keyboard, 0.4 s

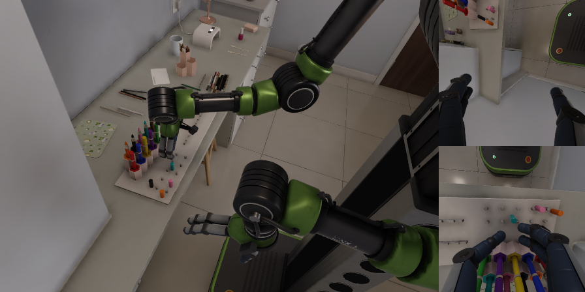R -88 695 579, -3 99 -12, -20 -12 -97, 20, tips 0 -19 145, 12 18 146, -12 18 146. L 61 579 235, -45 88 15, 84 47 -27, 126, tips 0 75 145, 12 -74 147, -12 -74 147. Base. Camera 785, 8 75 66, 99 -11 0

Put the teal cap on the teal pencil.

R> a1 f10 s3
